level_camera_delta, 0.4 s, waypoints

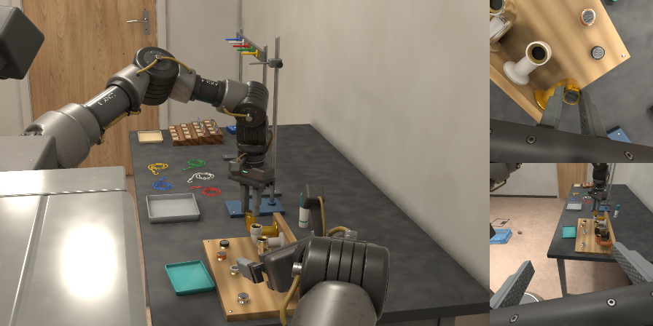R 61 432 838, -29 34 89, 91 -20 37, 110. L 27 646 1476, 0 100 0, -78 0 62, 23. Camera 758, 1 33 94, 100 -2 0

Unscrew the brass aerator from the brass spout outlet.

R500500500 L500501500500500500514
